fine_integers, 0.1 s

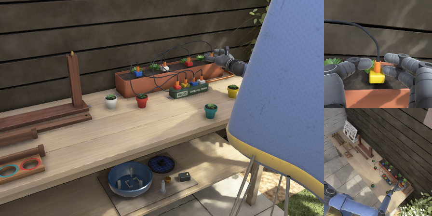R 835 -830 149, 92 -39 1, -39 -92 2, 23, tips 0 -24 159, 15 22 160, -15 22 160. Base. Camera -83 630 687, 59 -66 -47, -74 -67 2
83538,-82951,14893,19896,-3803,19963,2340,0,-2389,15883,1517,2233,16019,-1517,2167,15998,0,0,0

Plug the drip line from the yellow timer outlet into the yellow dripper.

82112,-82401,14906,19888,-3797,20000,2555,0,-2403,15910,1517,2261,16027,-1517,2568,16046,1,-3,1
